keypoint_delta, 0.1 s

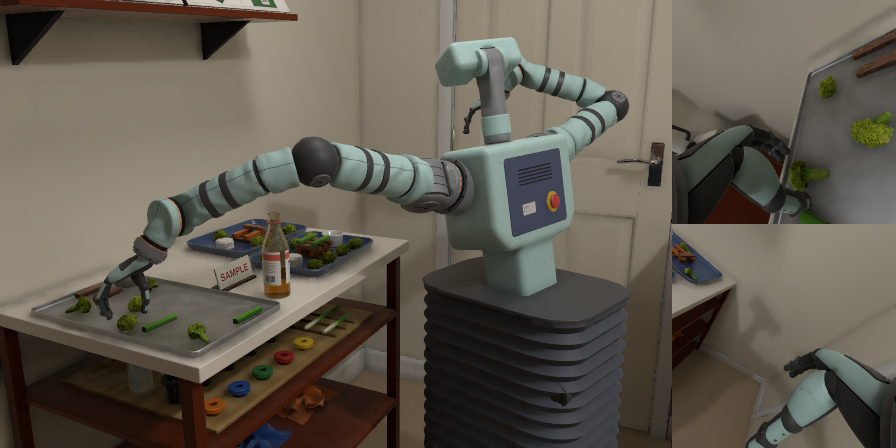R 422 231 1976, 0 100 0, -68 0 74, 81, tips 13 -10 103, 18 89 104, 3 90 105. L -409 464 1185, 0 100 0, 95 0 32, 50, tips 13 -8 104, 20 -71 105, 6 -71 105. Base. Camera 508, -1 25 97, 100 2 0

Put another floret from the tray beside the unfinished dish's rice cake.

R500500500500500500500500500 L500518501505500502496500499t500500500i500500500m500501500 B500500500
